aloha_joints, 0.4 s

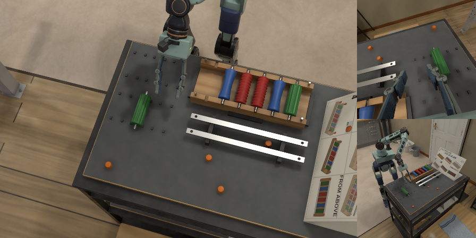R joints -68 64 -70 127 130 46 89, 588 100 132, 67 8 -74, 12 -99 1, 56. Torso joints 438. Camera 1131 452 1485, -32 -19 -93, -39 92 -6
[-1.189, 1.111, -1.220, 2.210, 2.269, 0.805, 1.560, 0.40, 0.438]

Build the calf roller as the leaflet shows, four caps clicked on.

[-0.939, 1.197, -1.198, 2.075, 2.303, 0.924, 1.487, 0.43, 0.437]
